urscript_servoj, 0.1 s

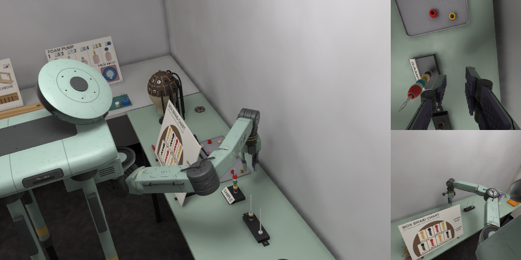R joints 52 106 -87 94 -73 93 -34, 751 -29 909, -1 0 -100, 98 -22 -1, 29. Torso joints 608. Base. Camera 117 -1300 2096, 25 78 -57, 93 -36 -9
servoj([0.9035, 1.8566, -1.5098, 1.6357, -1.2727, 1.6169, -0.6004])
rq_move(193)
set_torso([0.608])
set_base([0.000, 0.000, 0.0000])

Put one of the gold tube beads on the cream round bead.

servoj([0.7893, 1.8374, -1.5555, 1.6223, -1.3042, 1.5761, -0.5001])
